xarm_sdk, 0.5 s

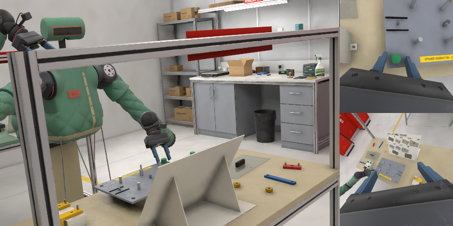R 577 -470 593, 65 39 -65, 41 -90 -13, 110. L 630 42 78, 52 -24 -82, -43 -90 0, 48. Base. Camera 1702 -1301 616, -59 78 -18, 80 59 -8
right.set_servo_cartesian([576.9, -469.5, 593.2, -168.7, -48.3, 16.1])
right.set_gripper_position(850)
left.set_servo_cartesian([629.6, 42.4, 77.7, -179.8, -34.8, -25.4])
left.set_gripper_position(372)
base.move(0.0, 0.0, 0.0)

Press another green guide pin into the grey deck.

right.set_servo_cartesian([577.2, -469.8, 592.9, -168.6, -48.2, 16.1])
left.set_servo_cartesian([642.1, 62.7, 111.0, -179.8, -34.7, -24.3])
